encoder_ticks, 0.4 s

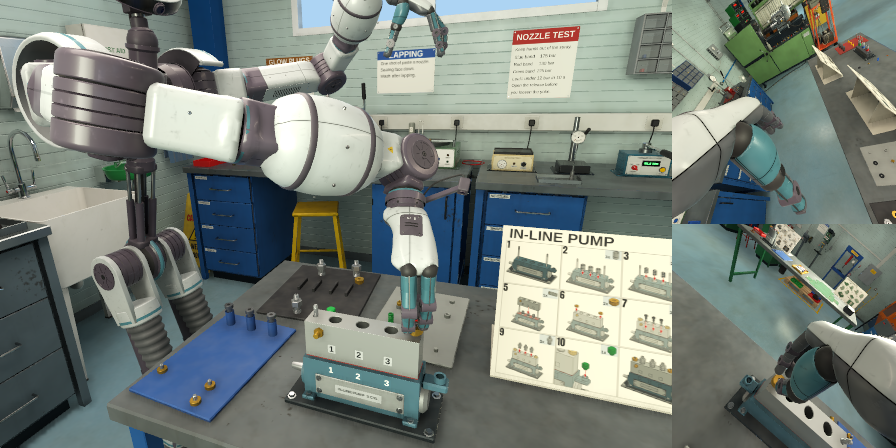R joints 98 34 -104 85 62 -100 129, 775 -250 197, -1 -1 -100, 22 -98 0, 11, tips 21 44 153, 34 71 155, 9 79 159. L joints 107 61 -58 106 71 -106 51, 636 371 638, -1 0 -100, -96 -27 1, 119, tips 21 14 152, 30 -130 154, 6 -130 154. Torso joints 556. Base. Camera 873 -817 540, -36 88 -32, 93 37 -3
3167,2433,869,3010,2748,914,3520,11,21,44,153,34,71,155,9,79,159,3264,2741,1388,3254,2859,844,2633,119,21,14,152,30,-130,154,6,-130,154,556,0,0,2048

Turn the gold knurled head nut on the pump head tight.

3184,2566,842,3162,2604,1224,3108,7,22,45,154,34,71,155,9,71,154,3262,2740,1386,3254,2858,845,2633,119,21,14,152,30,-130,154,6,-130,154,556,0,0,2048
